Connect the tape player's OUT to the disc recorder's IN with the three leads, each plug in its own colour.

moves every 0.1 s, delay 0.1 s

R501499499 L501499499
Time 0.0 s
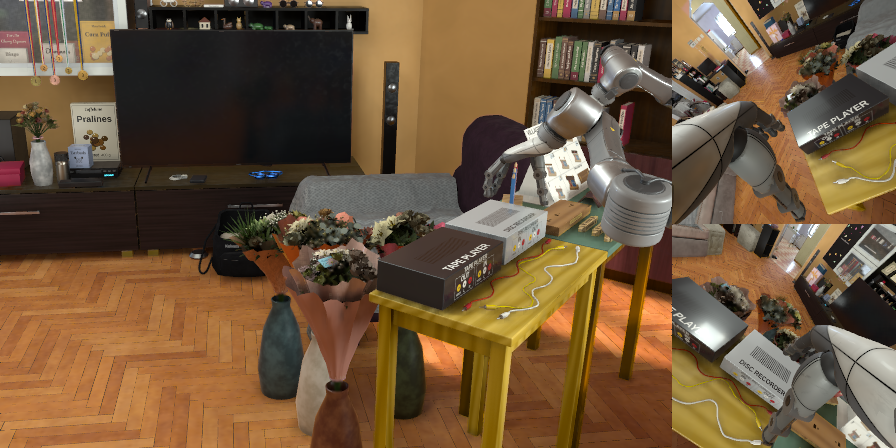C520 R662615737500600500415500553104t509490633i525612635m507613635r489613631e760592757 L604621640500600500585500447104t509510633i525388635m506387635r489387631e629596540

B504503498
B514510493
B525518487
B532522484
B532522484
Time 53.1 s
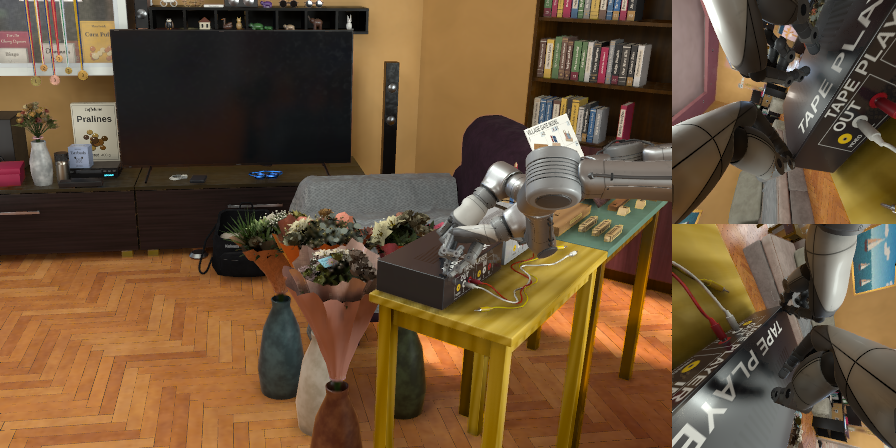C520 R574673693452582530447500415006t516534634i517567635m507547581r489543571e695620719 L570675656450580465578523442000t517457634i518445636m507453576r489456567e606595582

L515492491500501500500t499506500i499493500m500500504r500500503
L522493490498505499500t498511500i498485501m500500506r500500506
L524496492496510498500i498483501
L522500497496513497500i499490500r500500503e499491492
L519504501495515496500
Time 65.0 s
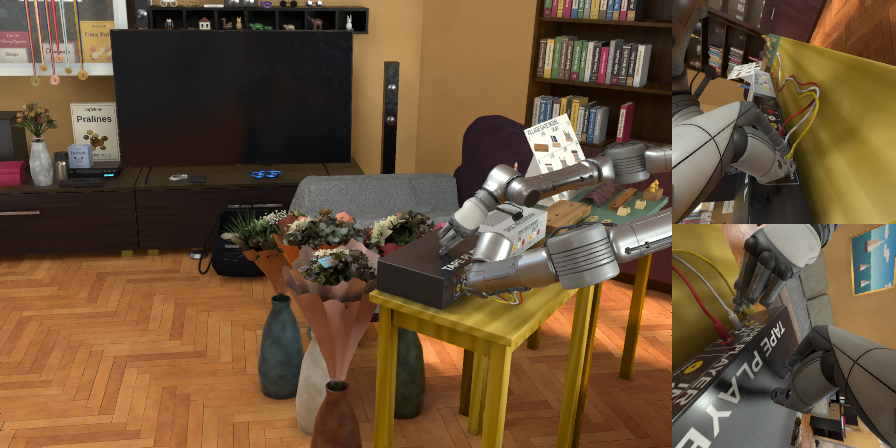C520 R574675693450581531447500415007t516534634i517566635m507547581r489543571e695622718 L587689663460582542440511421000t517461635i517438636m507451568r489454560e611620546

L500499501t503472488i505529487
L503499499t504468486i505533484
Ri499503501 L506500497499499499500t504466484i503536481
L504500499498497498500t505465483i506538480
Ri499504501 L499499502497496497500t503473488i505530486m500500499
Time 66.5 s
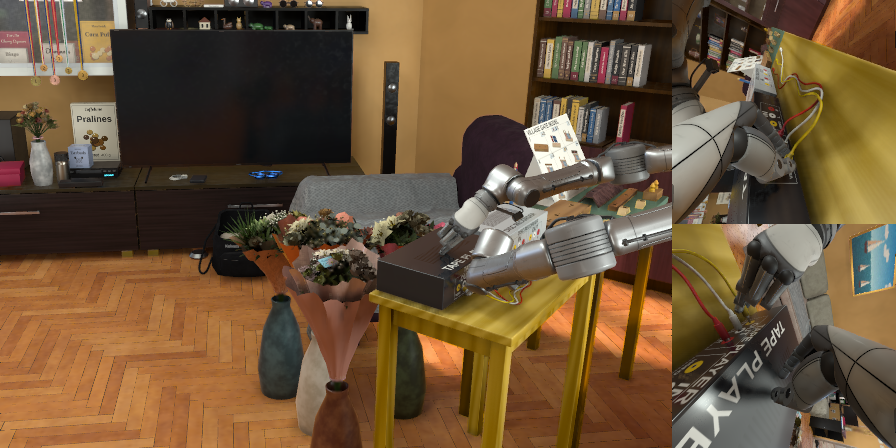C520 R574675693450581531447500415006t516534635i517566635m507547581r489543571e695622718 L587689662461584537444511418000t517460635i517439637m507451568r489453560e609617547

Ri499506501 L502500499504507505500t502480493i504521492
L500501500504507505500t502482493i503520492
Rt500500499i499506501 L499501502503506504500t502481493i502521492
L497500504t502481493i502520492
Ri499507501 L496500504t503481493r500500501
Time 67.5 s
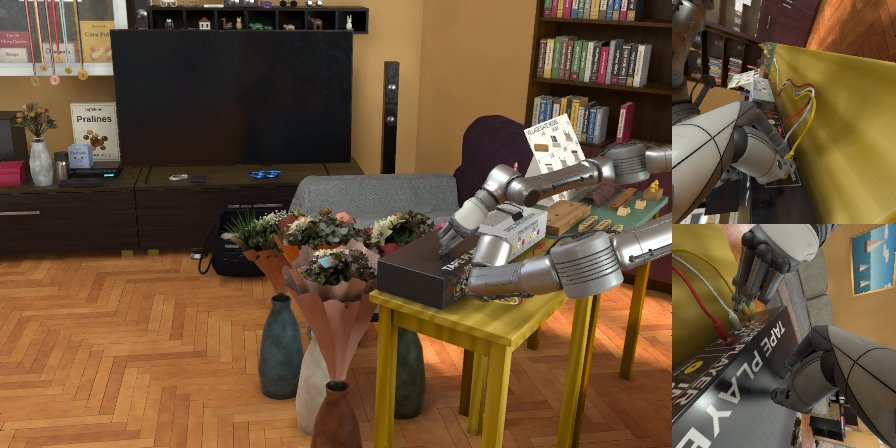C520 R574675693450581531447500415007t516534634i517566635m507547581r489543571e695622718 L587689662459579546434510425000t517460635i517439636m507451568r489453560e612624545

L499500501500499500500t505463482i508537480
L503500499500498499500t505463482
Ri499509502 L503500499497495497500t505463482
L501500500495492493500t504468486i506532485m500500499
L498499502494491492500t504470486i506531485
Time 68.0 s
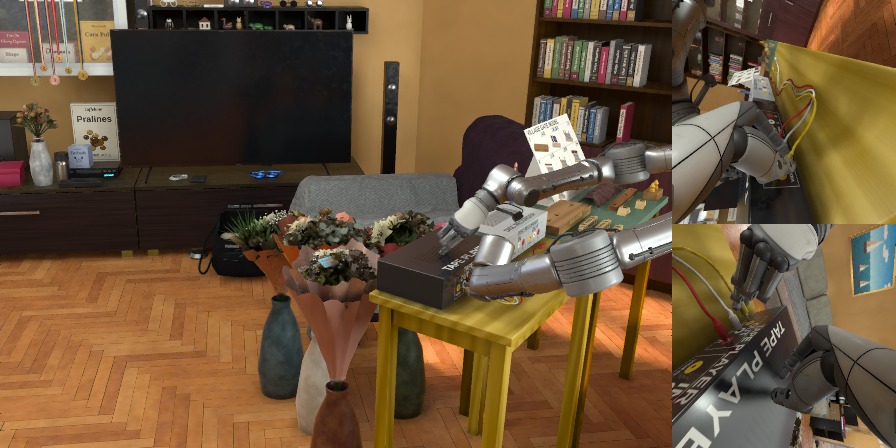C520 R574675693450581531447500415007t516534634i517566635m507547581r489543571e695622718 L588690662459580544437510423000t517460635i517439636m507451568r489453560e611622545

L498499502494491493500t504469486
L496499503496494495500t504470487e496490510
L495499504t503473489i505528487
Ri499509502 L496500503t503479492i504523491r500500499
Rt500501501 Lt503479492
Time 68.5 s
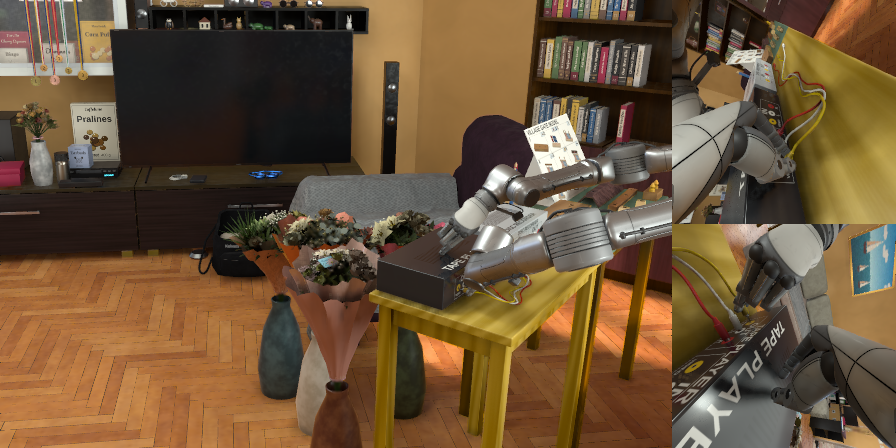C520 R574675693450581531447499415006t516534634i517566635m507547581r489543571e695622718 L587690662464587532448510415000t517460635i517439637m507451567r489453560e608614550

Ri499510502 Lt503475490i505527489
Lt504472488i506530486
L497501502t504467485i507535482m500500501r500500501
L499501500t505464482i508538479
Ri499508501 L502501498t505464482
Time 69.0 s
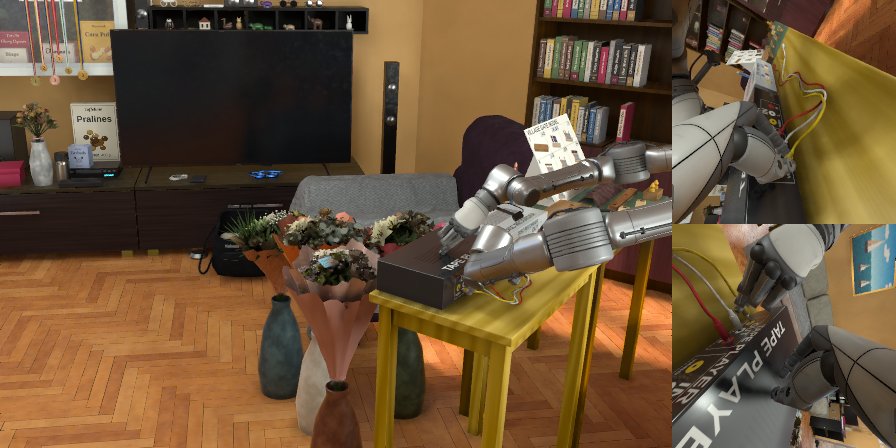C520 R574675693450581531447500415006t516535635i516568636m507547581r489543571e695622718 L587689662464587532448510415000t517460635i517439637m507451567r489453559e608614550

L503501498502503502500t505464482i508537480
Rt500499499 L503501498503507505500t504469486i506532484m499500499
L500500499504507505500t503477491i505524490r500500499
Ri500506501 L499500501503506504500t502482494i503519493
L497501503502503503500t502482494
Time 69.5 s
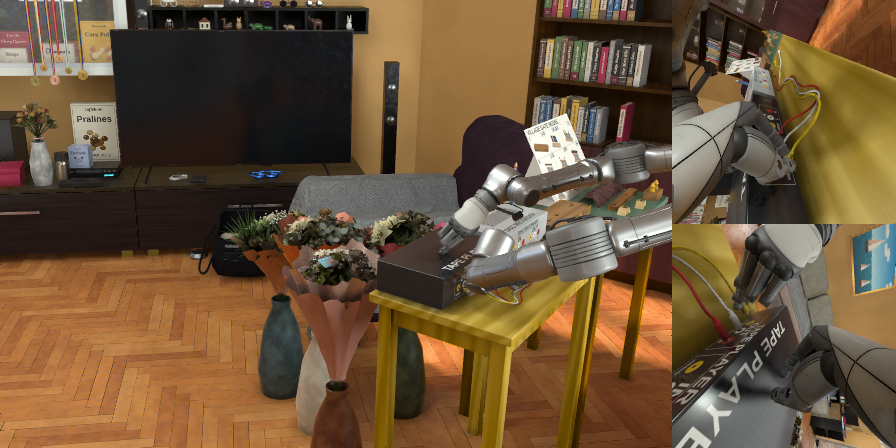C520 R574675693450581531447500415008t516534634i516568635m507547581r489543571e695622718 L587689662462584538442510419000t517460635i517439637m507451567r489453560e610618546

L496500504t502481493i504520492
L497500504t502481493
L498499502500500500500t503480493i504521492m500501500r500500501
Ri499506502 Lt503476491i503525490
Rt500501501 Lt504472489i503528487
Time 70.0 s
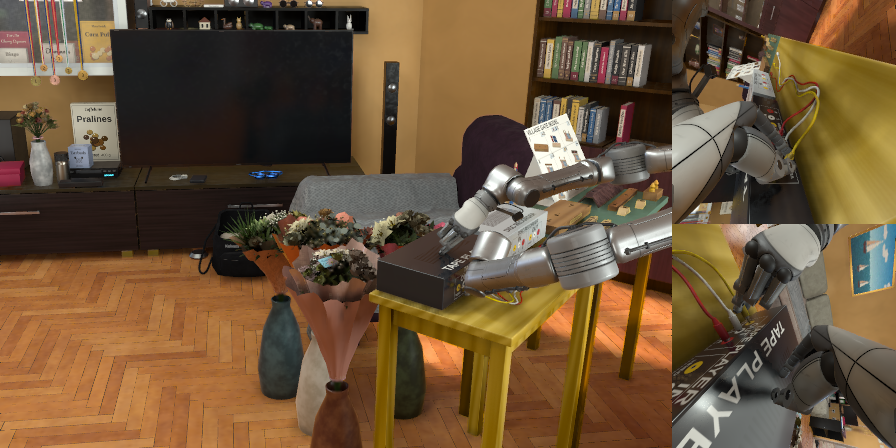C520 R574675693450581531447499415008t516534634i516568635m507547581r489543571e695622718 L586689663461582541439510421000t517461635i520439637m507451567r489453559e611621547

Lt504468486i504533484
Ri499506501 L497500503t505465483i508536481
L494500505t505463482i508537480
Ri500505501 L491500506t505463482
Ri500505501 L491500506500500500500t505464482
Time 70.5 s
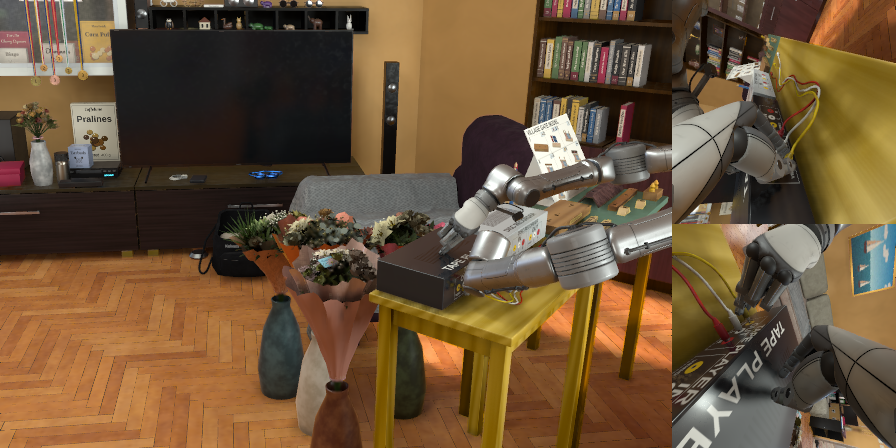C520 R574675693450581531447500415007t516534635i516568636m507547581r489543571e695622718 L586689663461582541439510421000t517460635i517439637m507452567r489453560e610621548

L492499505t505464482
Ri500504501 Lt505464482
Lt505464483
Lt505464483
Rt500500499i500504500 Lt505463482i508538479
R502508500 L498499502t505462481i508539478
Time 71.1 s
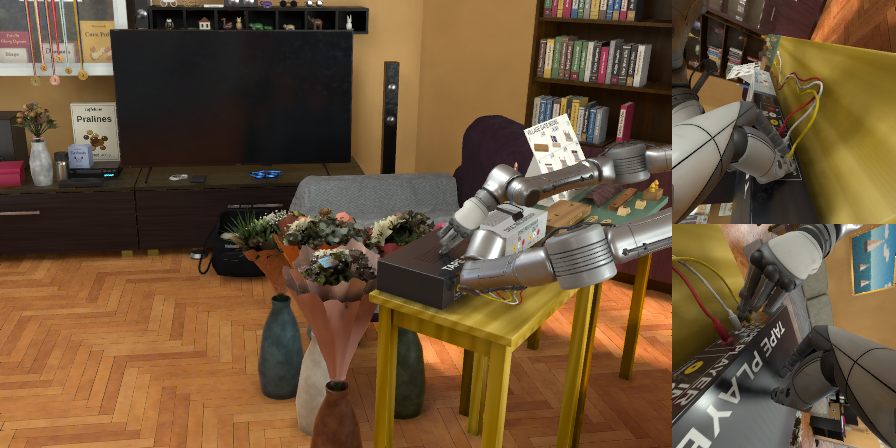C520 R574675693450581531447500415007t516534635i516568636m507547581r489543571e695622718 L584689664461583541439510422000t517460635i517439637m507452567r489453560e610622549

R502500500 L500499501t504467484i507535482
R502490500t500497500i500505501 L501499501t501486495i502515495
R504479500500501500500i500505501 Lt500501500i499500500
R515475505500506500500i499500500 Li500499500
R527480510500512500500i500497499
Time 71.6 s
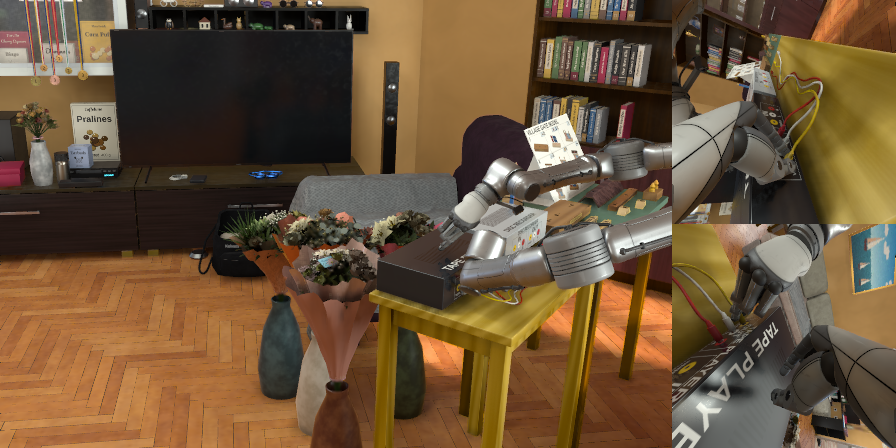C520 R576668694453582532444500417012t515532634i516573636m507547581r489543571e697619722 L584689664461582541439511421001t516462635i517437637m507452567r489453560e610621548

R535489515500517500500 Lt500500499i500500499
R537496517499519500500 L502498500t500501499i500498499
R537499517499519500500 L504491498t499505499i499494499m500500502r500501502
R537500517500519500500 L506482496t499506500i499493499m500500505r500503506
R538499517501519500500 L510475506t499504500i499497499m500501509r500503507
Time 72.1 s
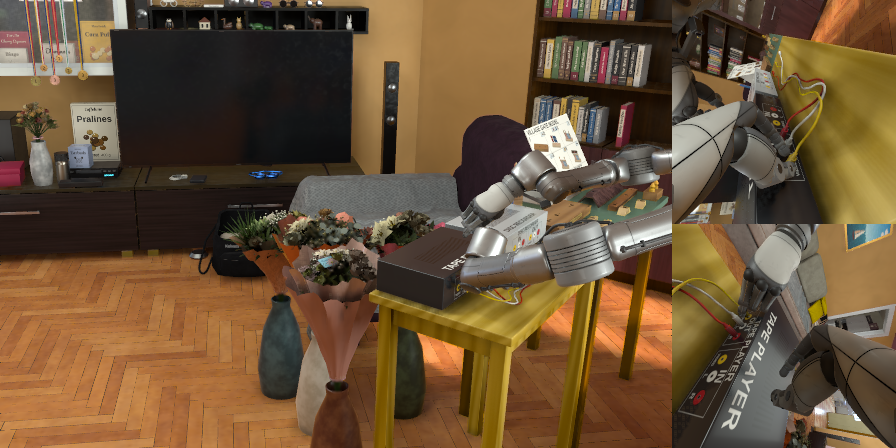C520 R593665702464582544422499437011t515531634i517570635m507547581r489543571e709626731 L585687664461582541439511421006t516465634i517434636m507452568r489453561e610620548

R538500516501519500500 L515471521499501501500t500500501m500501505r500502507
R538500518500519499500 L518471534t500498500i500502500r500501505
R537500518500519499500e517509507 L518474541499501501500m500500502
R537500518500520499500e516508506 L519476543499501501500r500500502
R537500517500520499500e515508505 L518476543499501501500
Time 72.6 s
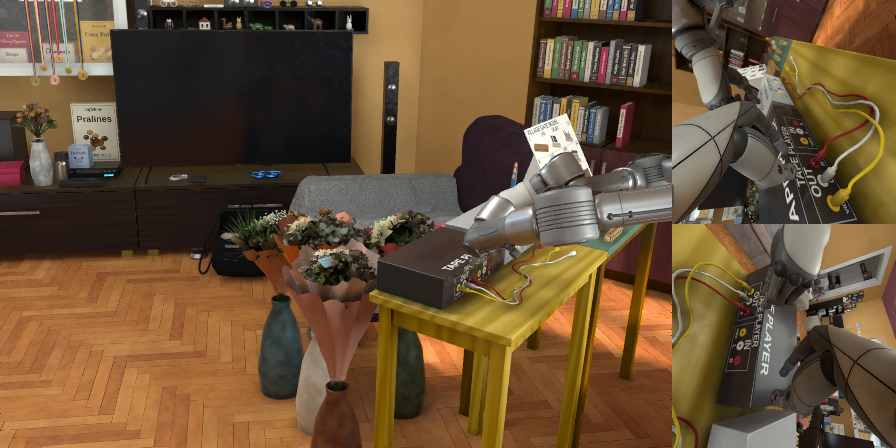C520 R614665711481582554406499467011t515531634i517570635m507547581r489543571e721634736 L592673679460582541438509422007t516466634i516432635m507453575r489457570e606606558

R537501518501519499500 L518478543499501501500m500500502
R536503520501519499500 L519480544499501502500m500500502
R534506524500520499500 L519483545499501502500m500500502
R533509526500519499500 L519486545499501501500m500500502
R531512528501519499500 L519490545499501501500m500500502
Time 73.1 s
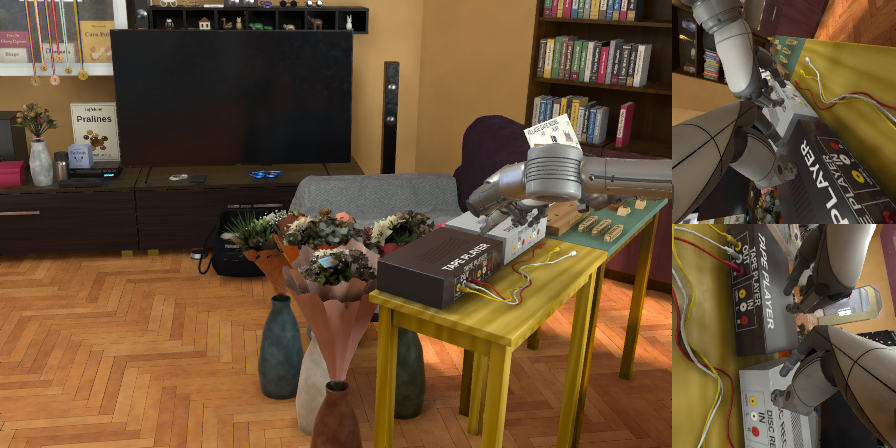C520 R635667724503582556400500505011t515531634i517570635m507547581r489543571e733640739 L603663705459582539436505423007t516466634i517432635m507453578r489456571e607591587

R530515530501519499500 L520493545499501502500m500500502
R528517530501519499500e516508503 L519497544499501502500
R528517531501518500500e516506503 L519500544
R527516532500518500500 L519503543500501501500
R527516531500518499500 L518504543499501502500
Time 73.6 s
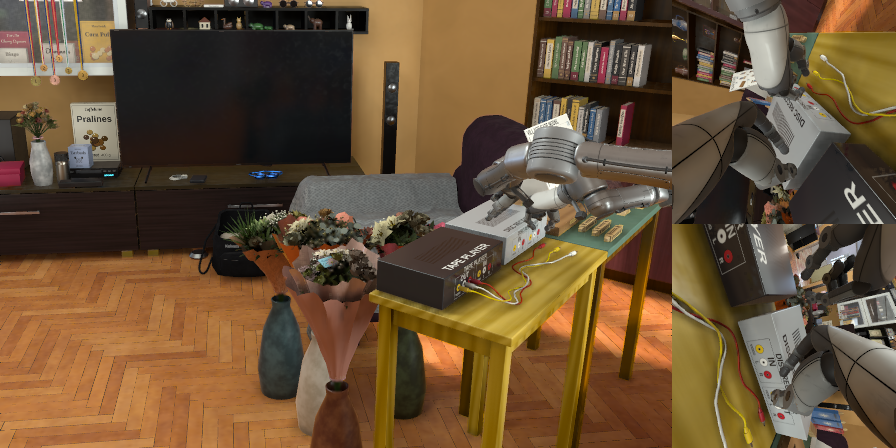C520 R649675739520582553406499535011t515531634i517570635m507547581r489543571e741644741 L611662727458582538435503424006t516466634i517432635m507453580r489456571e613590607

R527515531501518499500 L518506542
R527516531501517500500 L518507540500501501500
R527516530500517500500e513505501 L514512532500501501500
R526515530500517499500e511503501 L510518522
R521512525501514499500e508503500 L505519510
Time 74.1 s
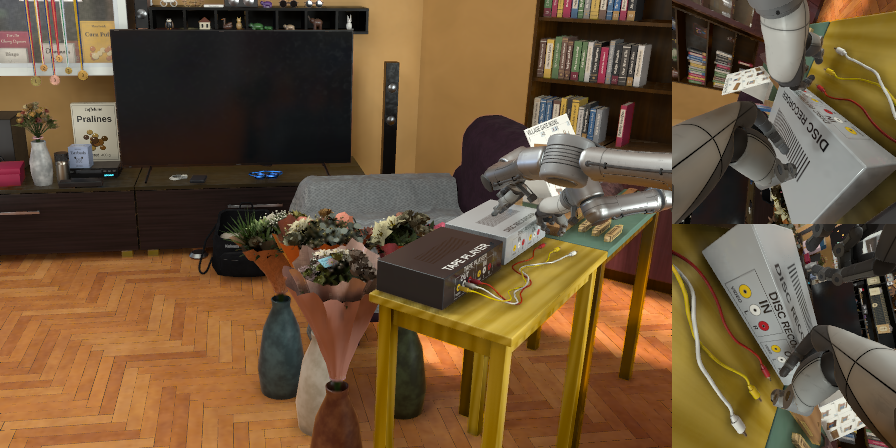C520 R664684756536582544423500564011t515531634i517570635m507547581r489543571e750648741 L620667748457582537434500425006t516466634i517432635m507453580r489456571e627598628

R516508517501510500500e505503499 L501517501
R509504508501506500500e502502499 L500511497
L500504497
R500499499
hold
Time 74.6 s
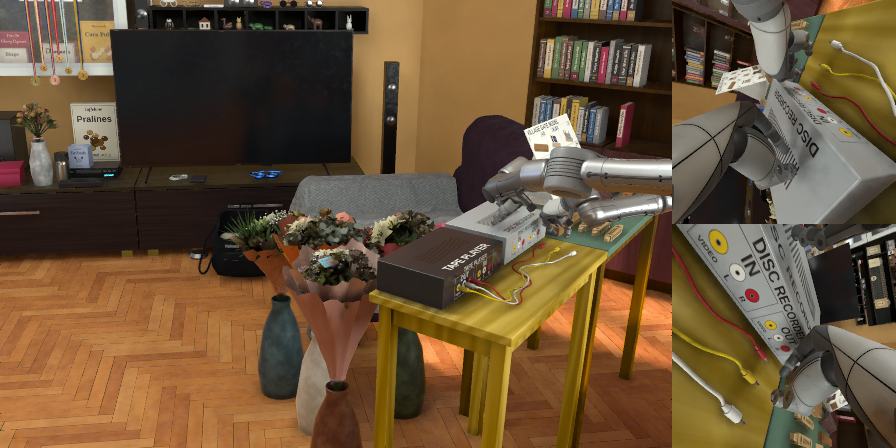C520 R670688763542582539432500573011t515531634i517570635m507547581r489543571e753649741 L620673750457582538434500425006t516466634i517432635m507453580r489456571e630605631

hold
hold
hold
R499499497 L500498496
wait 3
R495503490500495500500
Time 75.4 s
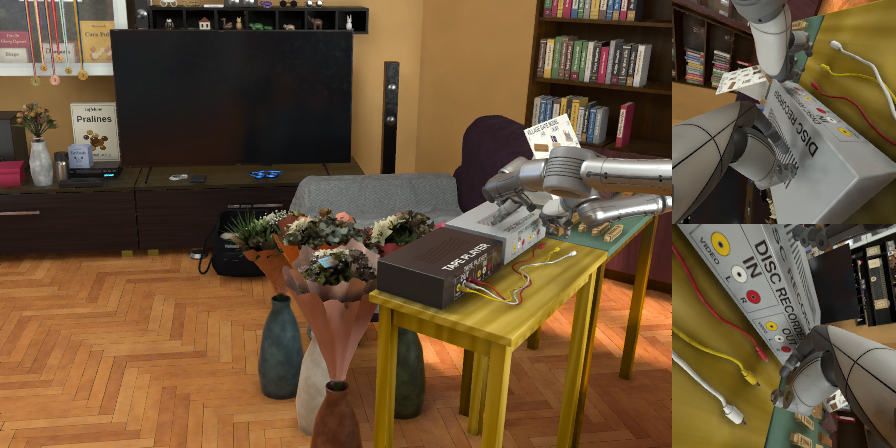C520 R670688762542582539432500573011t515531634i517570635m507547581r489543571e753649741 L620673749457582538434500425006t516466634i517432635m507453580r489456571e630605631

R491509482500491500500
R493515483500492500500
R496519490500495500500
R499518495
R500513498
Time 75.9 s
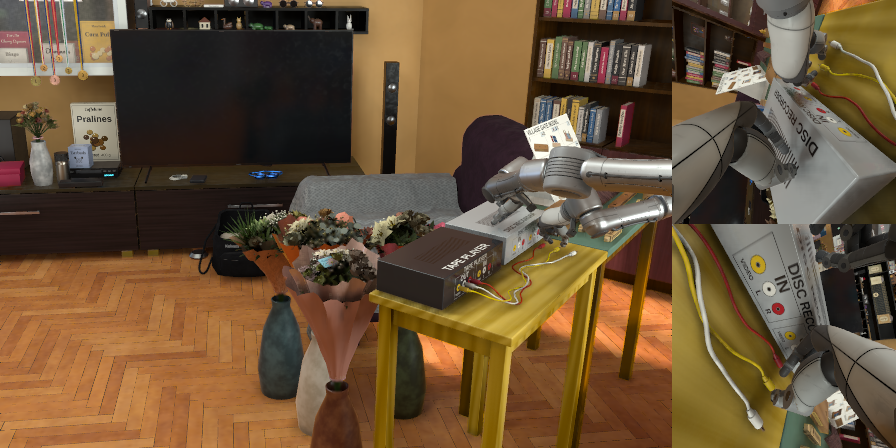C520 R667694757538582543425500566011t515531634i517570635m507547581r489543571e753652739 L620673749457582538434500425006t516466634i517432635m507453580r489456571e630605631

R500506499
hold
hold
Rt500501500
Rt500504500i500496500
hold
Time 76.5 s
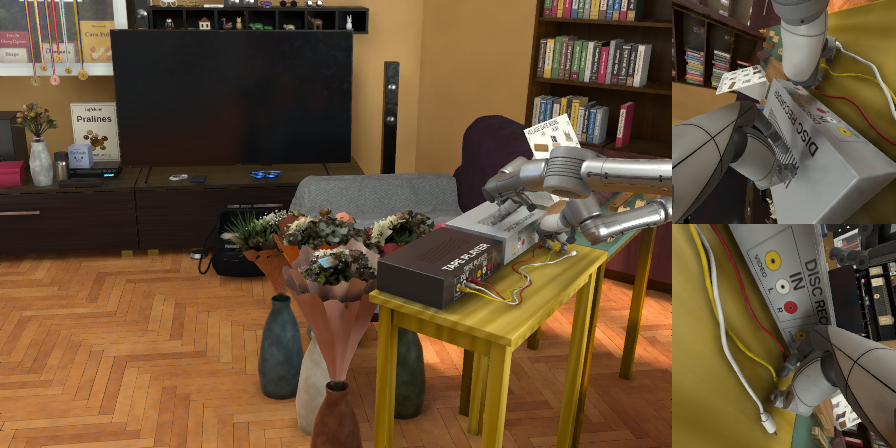C520 R666698757537582544424500565011t515531634i516570635m507547581r489543571e753654738 L620673749457582538434500425006t516466634i517432635m507453580r489456571e630605631

hold
Rt501504500i501495500
Ri501494500
Ri501494500
Rt500503500i501492499
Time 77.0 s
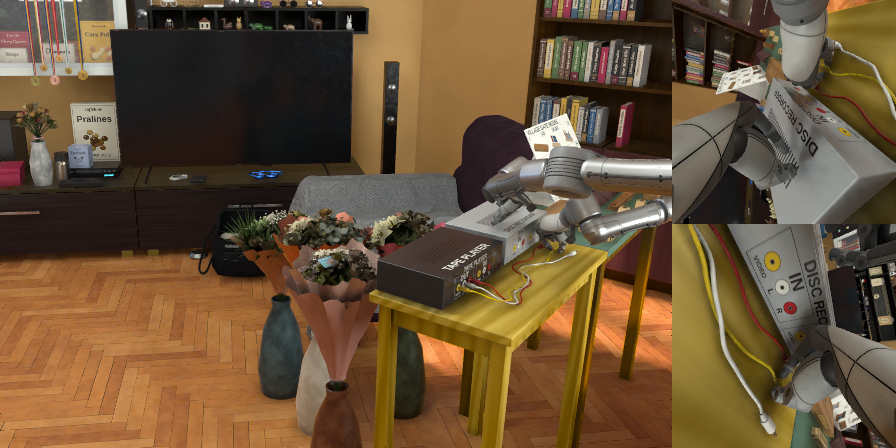C520 R666697757537582544424500565004t516537634i516568636m507547581r489543571e753653738 L620673749457582538434500425006t516466634i517432635m507453580r489456571e630605631

Rt500503500i501491499
Rt500503500i501491499
Rt500499500
Rt500503499i501493498m500500499
Rt501508497i502489496m500500496r500500497
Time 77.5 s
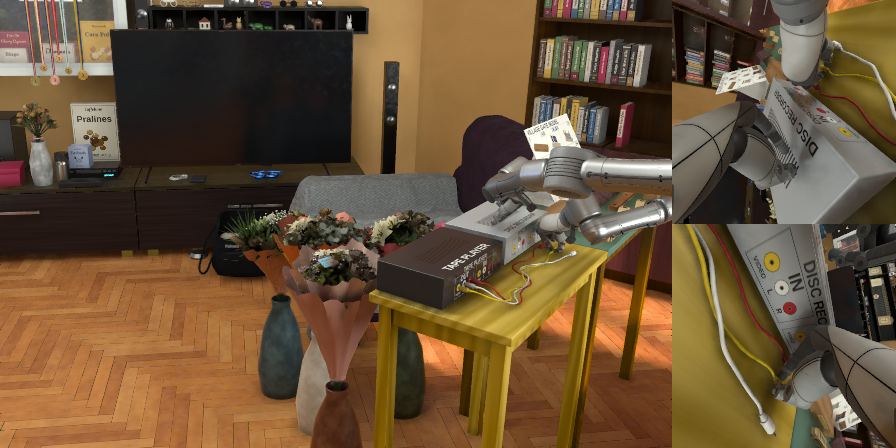C520 R666697757537582544424500565000t517539634i517563637m507547581r489543571e753653738 L620673749457582538434500425006t516466634i517432635m507453580r489456571e630605631

Rt501511496i502488495
Rt501511497i502488496m500500496r500500497
Rt501510497m500500497r500500497
Rt501509498i502487496m500500497r500500497
Rt501509498m500500497r500500497
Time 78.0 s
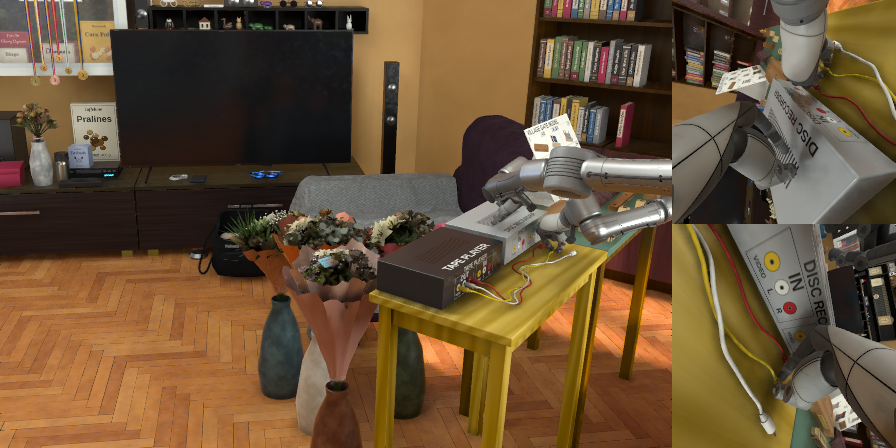C520 R666697757537582544424500565000t517540634i517562636m507547576r489544567e753653738 L620673749457582538434500425006t516466634i517432635m507453580r489456571e630605631

Rt501509498m500500497r500501497
Rt501510497m500500497r500501497
hold
Rt501509497m500500497r500501497
hold
Rt501509497i502488496m500500497r500501498
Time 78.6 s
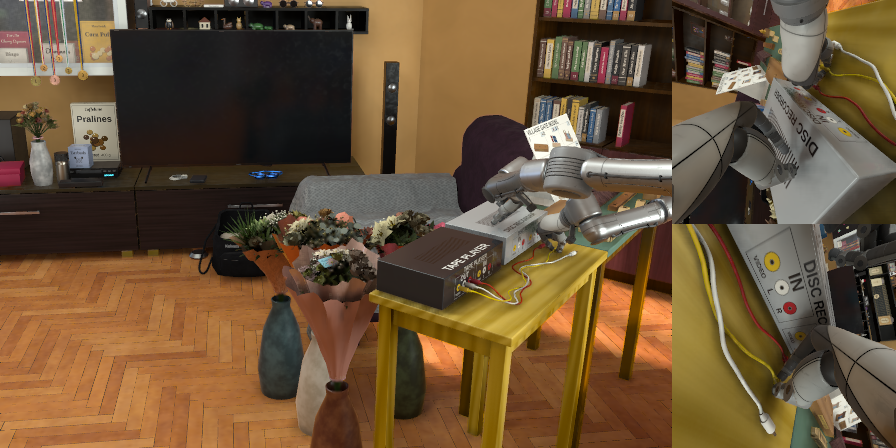C520 R666697757537582544424500565000t517540634i517562636m507548570r489545561e753653738 L620673749457582538434500425006t516466634i517432635m507453580r489456571e630605631

R502503499t501508497i502489496m500501498r500502499
R502505499t501508498
R502506499t501507498i502490497r500501500
R502504499t501507498
R502494498t501507498r500499501e500495504
R502481498500499500500t501507498m500500501
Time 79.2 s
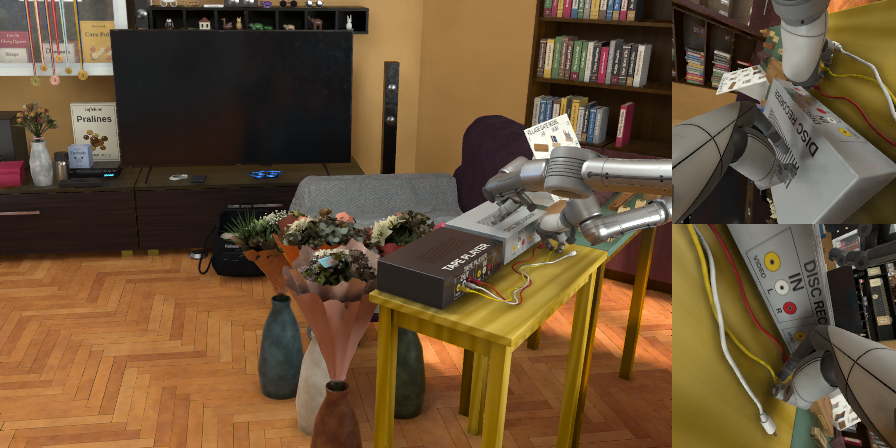C520 R666697756537582544424499565000t517540634i517562636m507549568r489547560e753654738 L620673749457582538434500425006t516466634i517432635m507453580r489456571e630605631

R499467501502499503500t501506498i501492497
R495461503504498506500t500504499i500494498m500499502r500499502
R488460508507497508500m500499503r500499503
R482462512508497509500t501505499i501495499m500499503r500499503e494485509
R479467516507497508500m500500503e491484508
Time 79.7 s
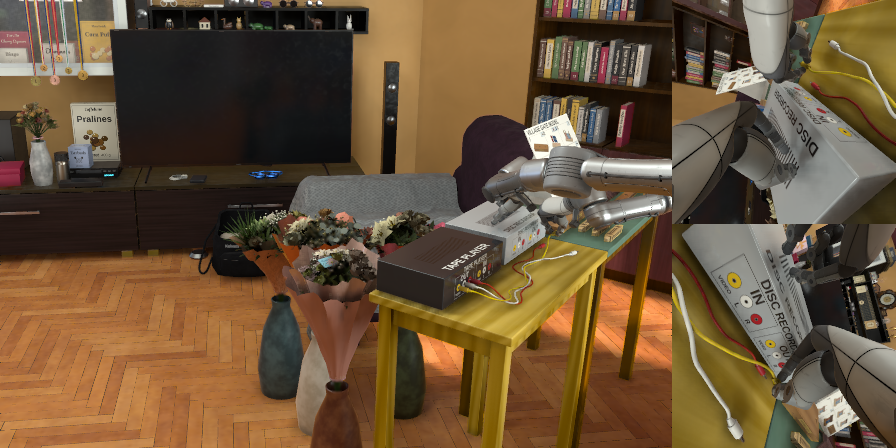C520 R664682759529582550422490562000t517538634i517561636m507548570r489545562e753648742 L620673749457582538434500425006t516466634i517432635m507453580r489456571e630605631

R478475516505497507500e488488504
R481490512503498504500e490495500
R487504508502499502500e492500498
R494509504t501506498i500494498r500500501
R499508501
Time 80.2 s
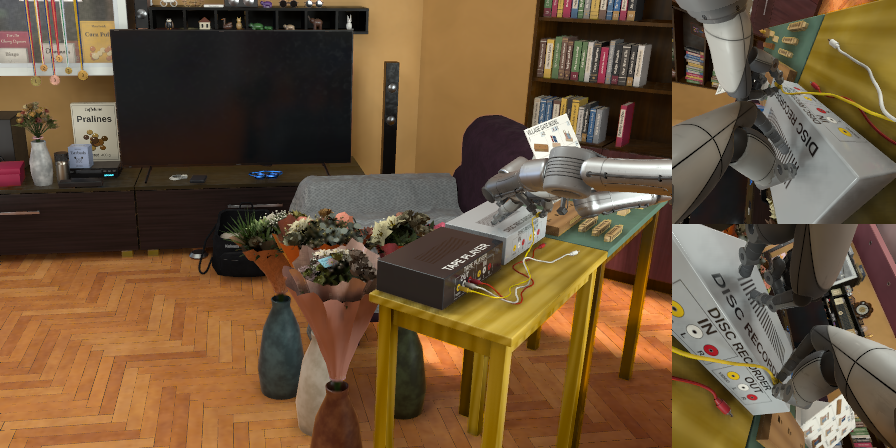C520 R653673767519580557422478558000t517539634i518561636m507548573r489545564e749643744 L620673750457582538434500425006t516466634i517432635m507453580r489456571e630605631

R501508499t501505498
R501510498
R501509499500500500500i501493498
Rt501506499i501492498
Ri501491497m500500499r500500499
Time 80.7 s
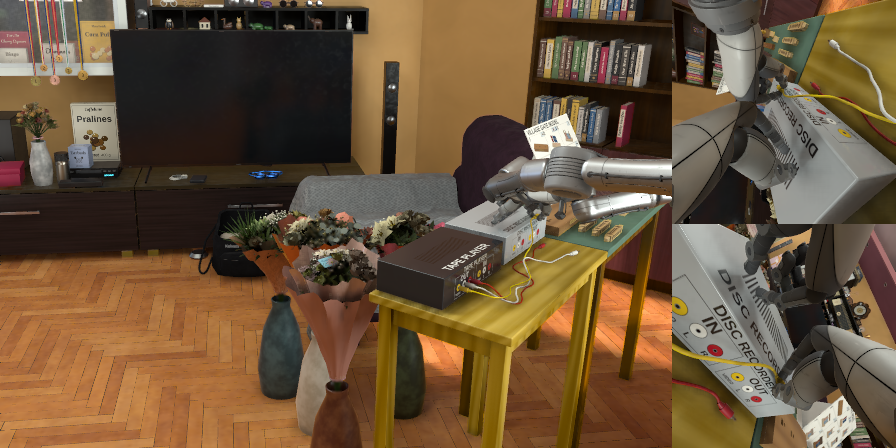C520 R652675767518579558422476558000t517539634i517563637m507548573r489545565e749645743 L620673749457582538434500425006t516466634i517432635m507453580r489456571e630605631

Rt502507498i502490497
Rt502511497i502486496m500500498r500500498
R501507499t503521492i504476490m500500499r500500499
R501506499t504532485i507465482m500500499r500501499
R502502497498499499500t504533484i506463480m500500498r500501498
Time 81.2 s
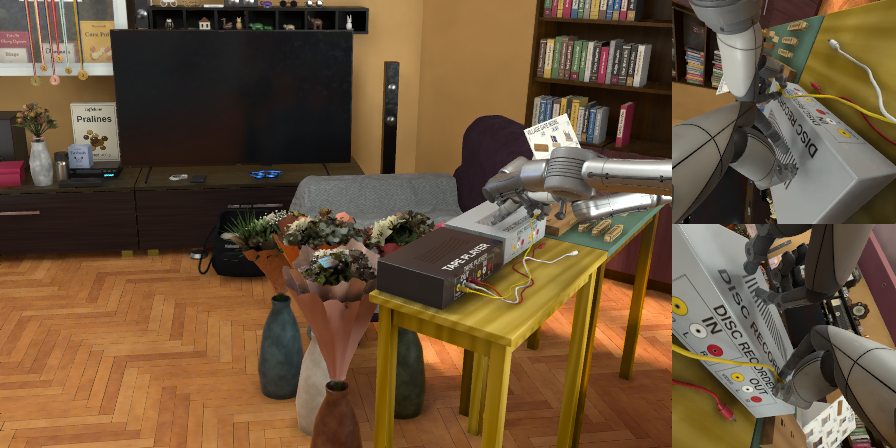C520 R652675767518579559422475558000t517540634i518563637m507548571r489545563e749645743 L620673749457582538434500425006t516466634i517432635m507453580r489456571e630606631

R504499494498496499500t504532484i502463479m500500497
R511493491499491499500t504532484r500501498
R517491485500485500500t503529486i506465482
R515495479500482500500t502525490i505470486m500501499r500501499
R509500476500481500500t502528488i506467484e525492507
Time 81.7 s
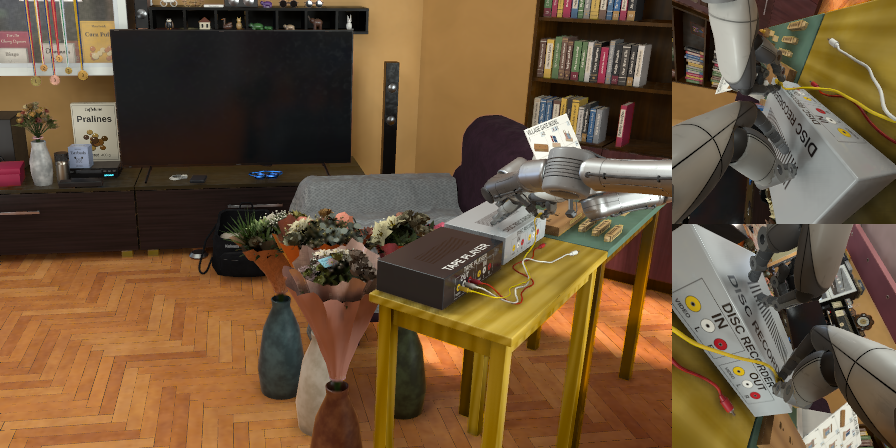C520 R656673764511580560415476547000t517541634i517562636m507548569r489547561e757643746 L620673750457582538434500425006t516466634i517432635m507453580r489456571e630605631

R503504476499481499500t502531485i506464481
R501506477499481500500t503533484i507463480
R502506476499481500500t502533484
R503505476500481500500t502533484
R501504477500481500500t501533484i507463480
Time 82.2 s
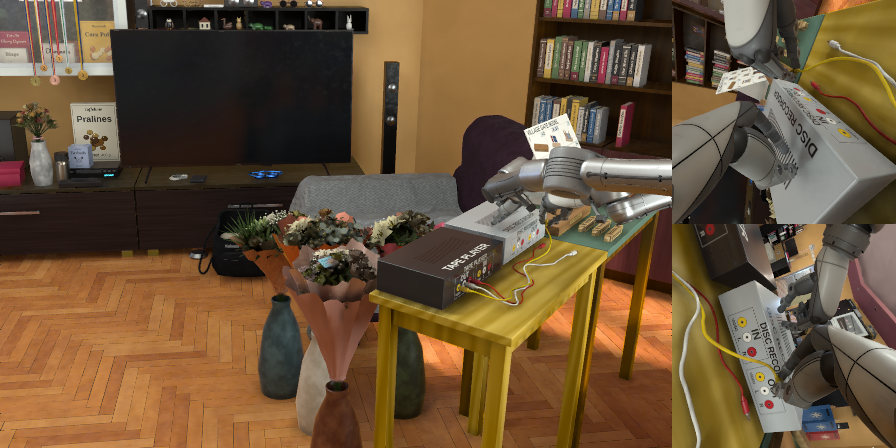C520 R657676752490580559404477515000t517541634i517562636m507549568r489547560e769640748 L620673750457582538434500425006t516466634i517432635m507453580r489456571e630605631

R500505479499481500500t501533484
R498506481499481501500t501533484e512490504
R497507482499481501500t501533484
R495506484500481500500t501533484
R494507486500481500500t500533484
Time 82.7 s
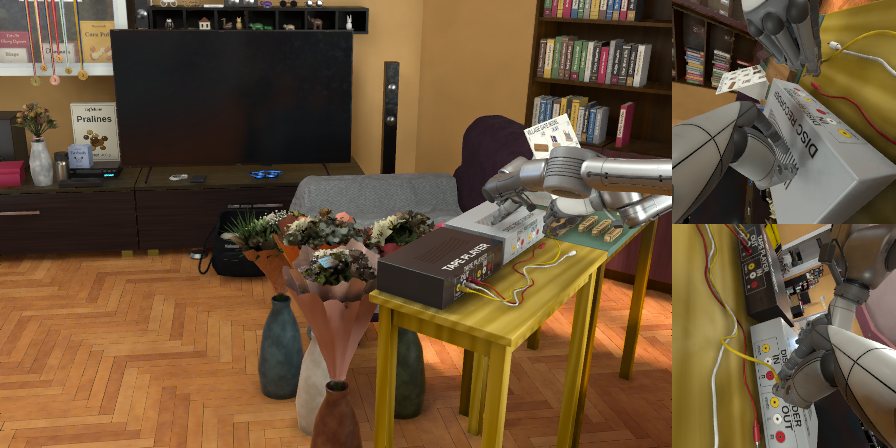C520 R656679741470580552405476482000t517541634i518562636m507549568r489547560e777636750 L620673750457582538434500425006t516466634i517432635m507453580r489456571e630605631

R492507487499481500500t500533484
R491507488499481500500t500533484
R491506488499480500500t499533484
R491506489500480500500t499533484
R491506489500481501500t499533484
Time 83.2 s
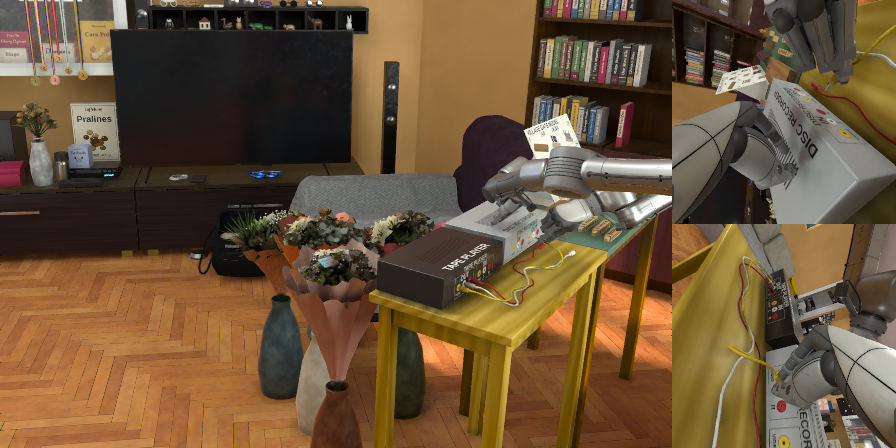C520 R651683734454580539417476450000t517541634i518562636m507549568r489547560e776630752 L620673750457582538434500425006t516466634i517432635m507453580r489456571e630605631

R490507489499482500500t498533484i506462479
R488508494499483500500t498533484
R485509500499485500500t498533484
R486508504500490500500t498533484
R488505506500495500500t498533484
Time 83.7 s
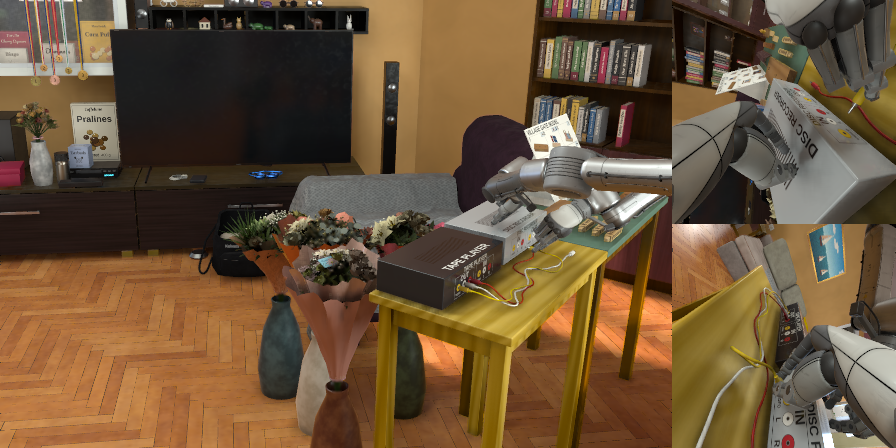C520 R644688730444580522437476426000t517541634i518562636m507549568r489547560e767623755 L620673749457582538434500425006t516466634i517432635m507453580r489456571e630605631

R494502504t497530486i505465482
Rt494522491i503473488m500500499r500500499
Rt494515494i502480492
Rt494515494
Rt495516494
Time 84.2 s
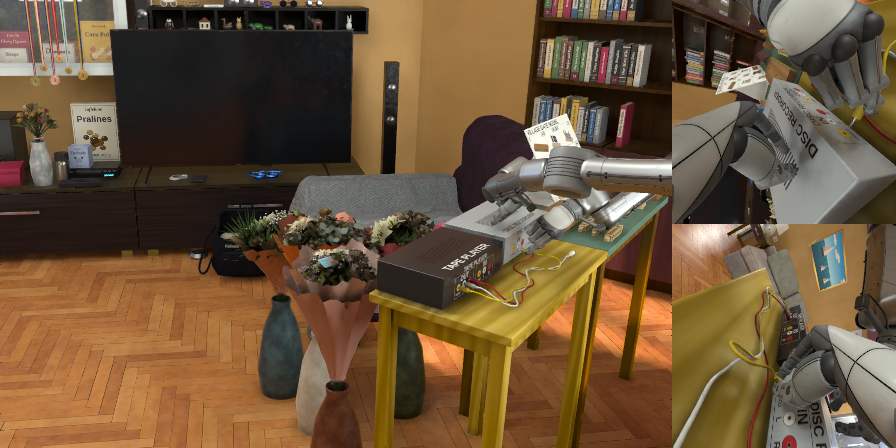C520 R641689732443580519440475424000t517540634i519562637m507549567r489547560e763621755 L620673750457582538434500425006t516466634i517432635m507453580r489456571e630605631

Rt495517494
R499499499t495517494 L501500498
R496499501500498500500t495518494 L501505498
R494500503500496499500t495518494 L502510498
R493500504t495518494 L502512497
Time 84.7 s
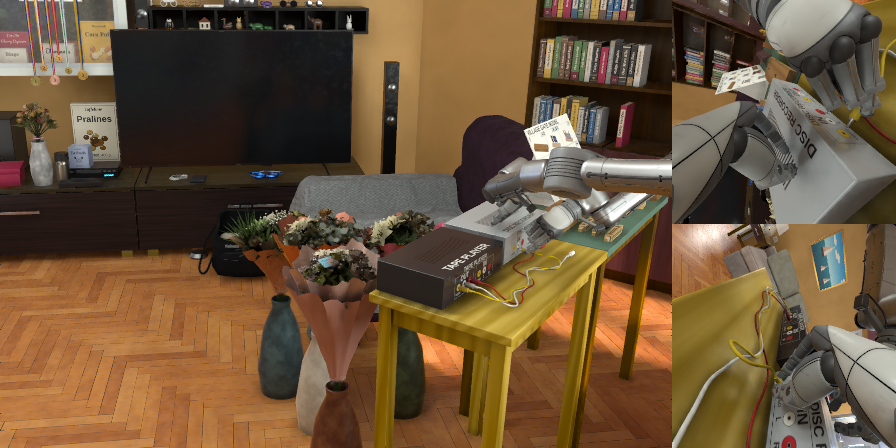C520 R640689732443580518441475423000t517539634i517561636m507549567r489547560e762620755 L620674749457582538434500425006t516466634i517432635m507453580r489456571e630606631

R493499504501499500500t495518494 L502513497
R496499503t495518494
R498500501t495518494
Rt495521492i504477491m500500501r500500501
Rt496525490i505474489
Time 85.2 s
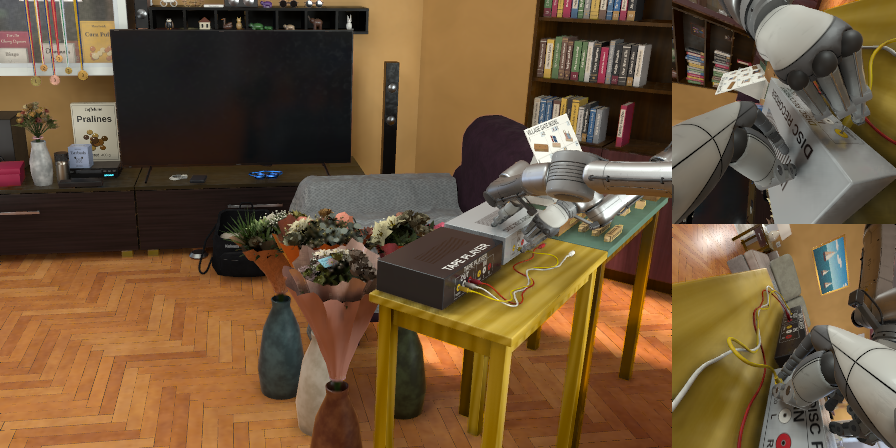C520 R638689734442580517443476421000t517539634i517561636m507549567r489547560e758618755 L620675750456581539434500425007t516466634i517433635m507453580r489456571e630608631

R498500501t496530487i505470485 Lt500497500i500502500
R496500502t497533485i504468483 L501513497t500493498i501507498m500500498r500500498
R494500504t498536482i506464480 Lt501488497i502511497m500500496r500500497
R492500505t497536482 Lt501489497i502510497r500500497
R492500505t497535483i505465480 Lt501490497m500500497r500500497
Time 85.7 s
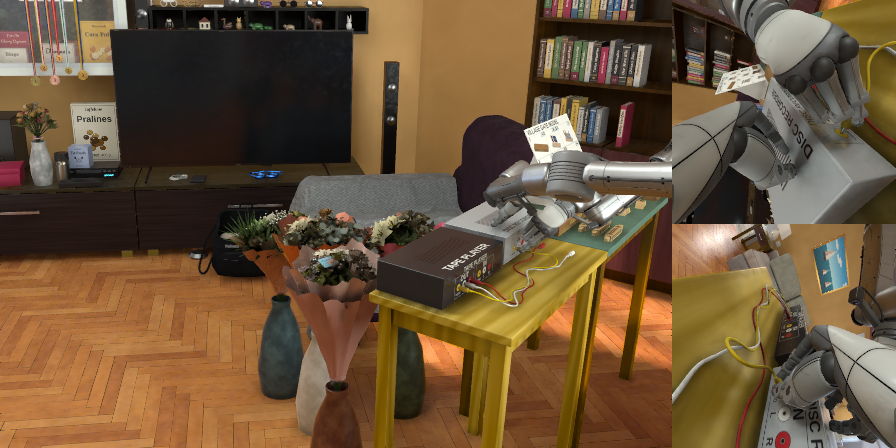C520 R637689735442580517443476421000t517539634i519560636m507549568r489547560e757618755 L620675750456581539434500425007t516466634i517433635m507453578r489456569e630608631

R493499505500500500500t496534483 Lt501493498i501506498m500500497r500500497
Rt496534483 Lt501493498m500500497r500500497
Rt496534483 Lt501493499m500500497r500499497
Rt496534484 Lm500500497
Rt496535483i505463479 L502512497i501506499m500500499
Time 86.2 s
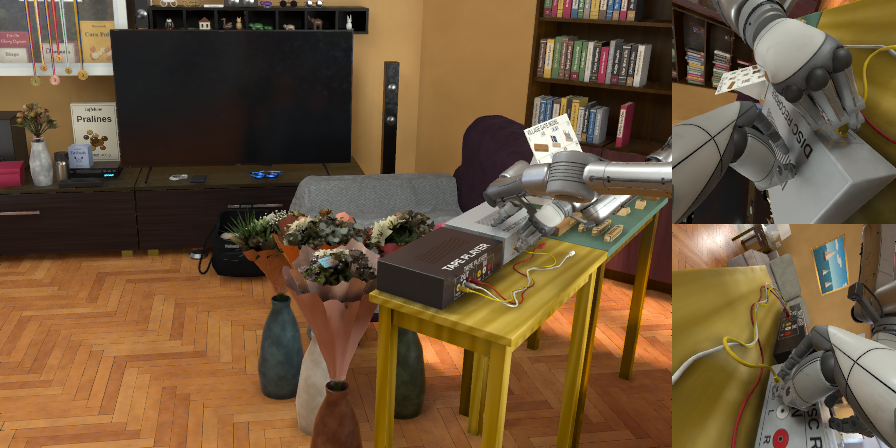C520 R636689736443580517443476421000t517540634i519561636m507549568r489547560e755617755 L620675749456581539434500425006t516466634i517433635m507453574r489456565e631608631

R498500500t496536482 L501507498r500500501
R499499499t498528488i504471485 L501501499t500493498i500504499
Rt498510497i501490497 L501496499t501492498i501504499m500499499r500499500
R499499499t500499500i500501500 L500493499t500494498i500502499m500499498r500499498
R500499499 L500492498t499507502i499493502m499500508r500501506
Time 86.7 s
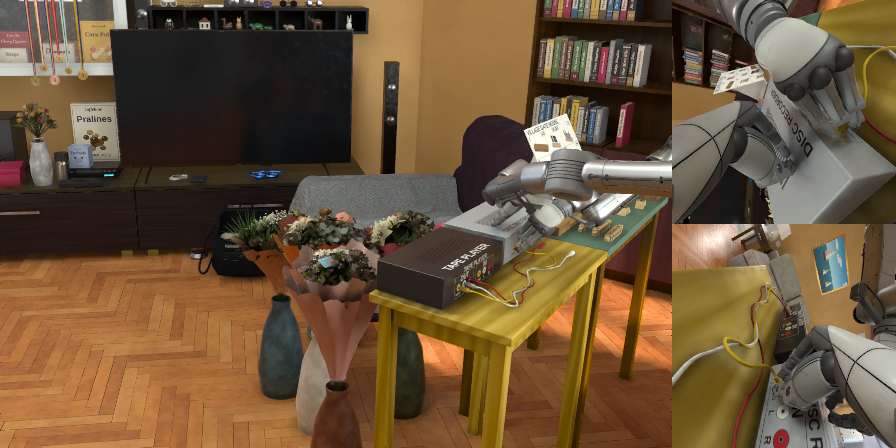C520 R636690736443580517443476421000t517540634i518561636m507549568r489547560e756617755 L620675749457582538434499425000t517459633i518440633m507453572r489455565e630607631

R501497499t500499500 Lr500502507
R505489498t500499500i500500499
R510481498499502500500t500497499i500502499 Lr500500503
R512481500495507500500t499495500i499506499m500499503r500499503 Lr500500501
R511485502492512499500t500498500i499503500m500499504r500497506
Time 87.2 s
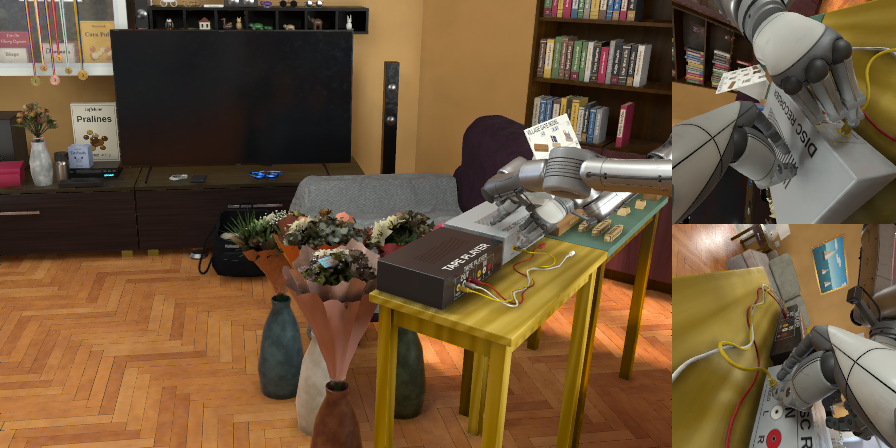C520 R637685736443580517442476422003t516537634i519563636m507549568r489547560e758614756 L620673750457582538434500425006t516466635i517433635m506453580r489456571e630605631

R509492504490514499500t499496501i498504500m500498508r500497507
R507496504489515499500i499503500m500499504r500498507
R506498504489515499500m500498505
R506498504490515499500m500499504r500500503
R506498504490516500500i499500500
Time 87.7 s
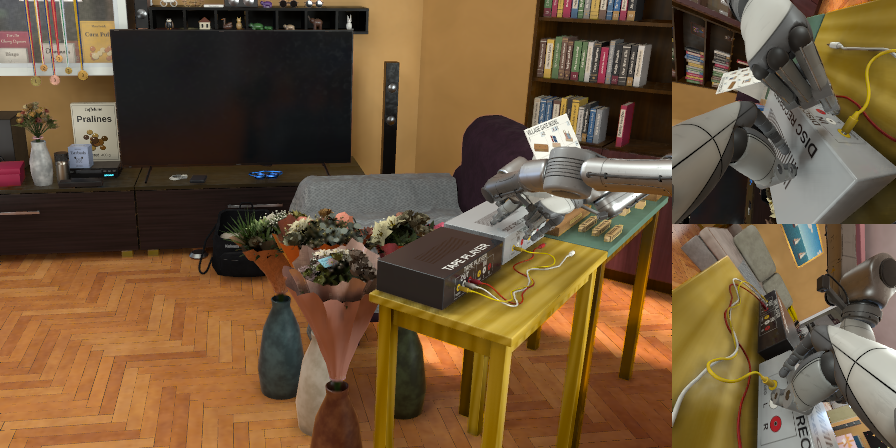C520 R642681738449584516425465445010t515532634i517569635m507547575r489544570e769621756 L620673750457582538434500425007t516466635i517433635m506453580r489456571e630605631

R506498504490516500500r500500501
R506498504490515499500m499501502
R506498504490515499500
R506498504490516499500
R506498504491516499500
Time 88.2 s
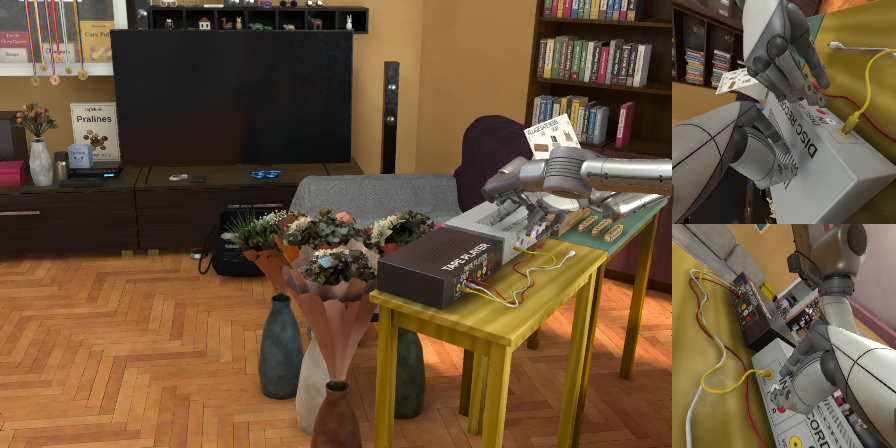C520 R646681741454588512412458476010t515532634i516570636m507546580r489544571e776632752 L620673749457582538434500425007t516466635i517433635m506453580r489456571e630605631

R506498504491515499500
R506498505490515499500
R506498504490515500500
R507499504490516499500
R507501505490516499500
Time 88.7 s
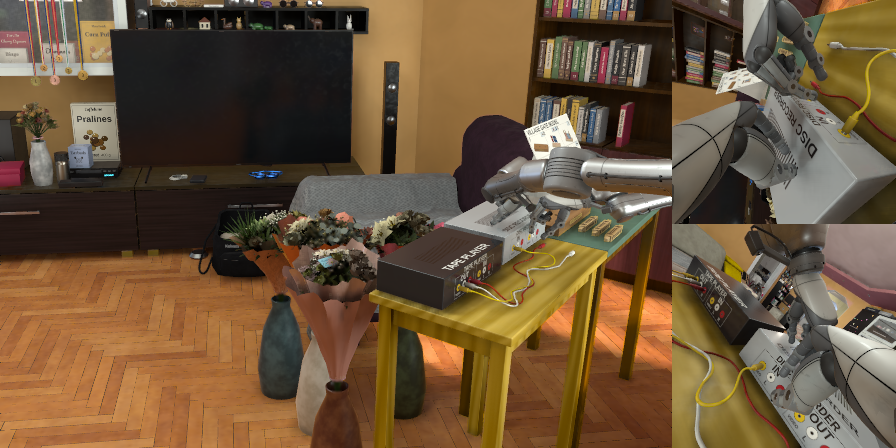C520 R649680744459591507410458510010t515532634i516570636m506547580r489544571e780642747 L620673750457582538434500425007t516466635i517433635m506453580r489456571e630606631

R507502505490515499500e500513493
R507503505490515499500e500512493
R507503505490515499500e499513492
R507505506490516499500e499513492
R507505506490516499500e498513492
